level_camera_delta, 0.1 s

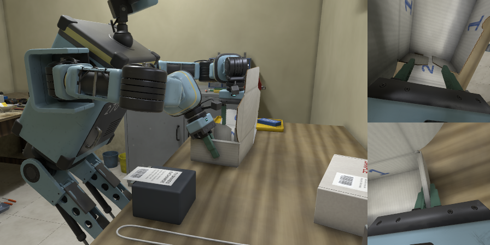R 101 316 886, 47 86 -21, -40 -1 -92, 9. L 192 269 1097, 1 100 -1, -92 2 39, 69. Base. Camera 353, 0 24 97, 100 0 0

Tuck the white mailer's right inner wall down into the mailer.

R502511502499500501497 L501512501501500502501
